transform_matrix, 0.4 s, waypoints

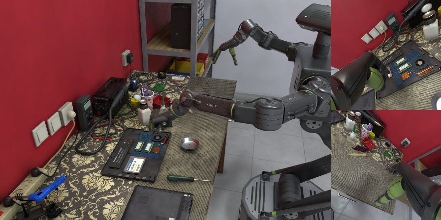R 439 -226 219, 0 0 -100, 100 0 0, 96, tips 15 -12 123, 21 106 124, 4 106 125, -13 107 122, -28 104 102. L 636 380 132, 17 2 -99, -98 -6 -17, 0, tips 21 -44 80, 17 -48 125, 6 -44 74, -10 -40 66, -23 -39 60. Camera 285 1382 880, 26 -82 -52, -96 -29 -2
right matrix: 0.000 1.000 -0.003 0.439 1.000 0.000 -0.001 -0.226 -0.001 -0.003 -1.000 0.219; gripper: 0.096; thumb: 0.015 -0.012 0.123; index: 0.021 0.106 0.124; middle: 0.004 0.106 0.125; ring: -0.013 0.107 0.122; little: -0.028 0.104 0.102
left matrix: 0.066 -0.983 0.170 0.636 -0.998 -0.064 0.018 0.380 -0.007 -0.171 -0.985 0.132; gripper: 0.000; thumb: 0.021 -0.044 0.080; index: 0.017 -0.048 0.125; middle: 0.006 -0.044 0.074; ring: -0.010 -0.040 0.066; little: -0.023 -0.039 0.060

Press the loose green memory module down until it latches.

right matrix: 0.000 1.000 -0.001 0.439 1.000 0.000 -0.001 -0.225 -0.001 -0.001 -1.000 0.219
left matrix: 0.066 -0.985 0.162 0.543 -0.998 -0.064 0.014 0.408 -0.004 -0.163 -0.987 0.181; middle: 0.006 -0.043 0.075; little: -0.022 -0.039 0.060
